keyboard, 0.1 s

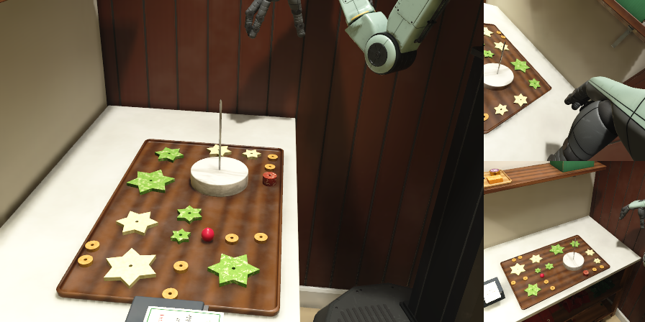R 108 321 1354, 0 100 0, -98 0 -19, 115, tips 19 -13 148, 27 125 149, 5 126 150, -16 126 145. Base. Camera 624, 2 47 88, 100 -4 0

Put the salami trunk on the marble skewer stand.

B 3 0 2.5
